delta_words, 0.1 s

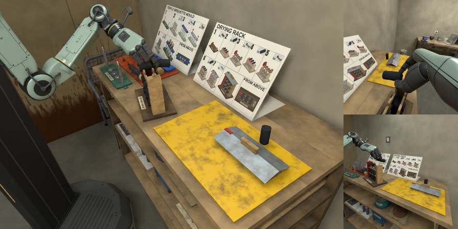R -112 416 887, 52 85 6, 41 -18 -89, 13, tips 19 35 148, 20 80 150, 8 54 76, -14 51 68. Base. Camera 656, -6 61 79, 100 9 0

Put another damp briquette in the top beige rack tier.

R left 41 down 7 away 35 tipaway 7 cw 4 tipright 7 close 13t502514496i502485496m500499501r500499501 B500500500
